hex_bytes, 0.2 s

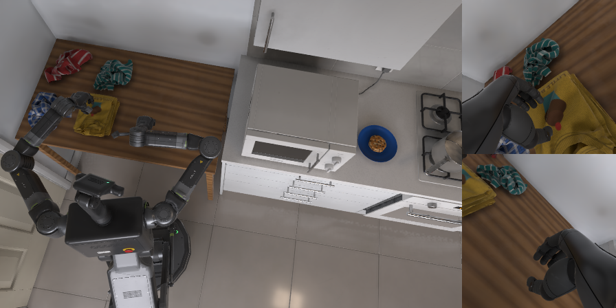R -341 1489 647, 0 100 5, -1 -5 100, 30, tips 15 24 124, 21 69 125, 4 69 125, -12 69 122, -27 72 109. L -636 1528 782, 0 100 0, -16 0 -99, 41, tips 15 -19 124, 21 -75 126, 4 -75 126, -12 -76 122, -28 -77 110. Base. Camera 2441, 5 94 34, 100 -5 0

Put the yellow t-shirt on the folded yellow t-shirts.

80F7DA7E97F57FB800B068008008008008008008008008008008008008008008007FA8267EB80B8028009238008008008008008008008008008008008008008008008B17CD800
